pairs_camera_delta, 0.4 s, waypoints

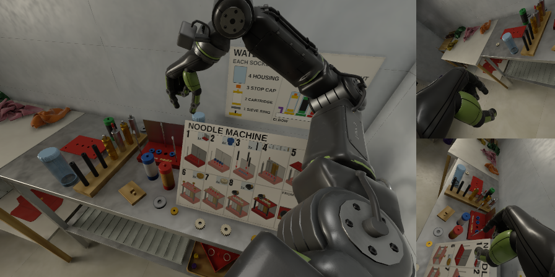R -59 -81 444, -1 79 61, -85 -33 42, 20, tips 15 22 124, 15 72 126, 6 44 74, -10 40 66, -22 39 60. L -464 163 165, 0 76 65, 56 53 -63, 19, tips 15 -23 125, 15 -70 125, 6 -43 75, -10 -40 66, -22 -39 59. Base. Head -44 40. Camera 1409, 0 -77 -64

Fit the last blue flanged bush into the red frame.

R: position x=+151 y=-45 z=+26 rotation rx=-11.6 ry=-7.7 rz=-6.2 grip=+1 thumb thumb_x=+0 thumb_y=+1 thumb_z=+0 index index_x=+0 index_y=+0 index_z=+0 middle middle_x=+0 middle_y=+0 middle_z=+0 little little_x=+0 little_y=+0 little_z=+0 | L: position x=+2 y=-1 z=+0 rotation rx=-0.1 ry=-0.1 rz=+0.1 grip=-1 thumb thumb_x=+0 thumb_y=+0 thumb_z=+0 index index_x=+0 index_y=+0 index_z=+0 middle middle_x=+0 middle_y=+0 middle_z=+0 ring ring_x=+0 ring_y=+0 ring_z=+0 little little_x=+0 little_y=+0 little_z=+0 | base forward=+0 left=+0 turn_left=+0.0 | head pan=+0.1 tilt=+0.0
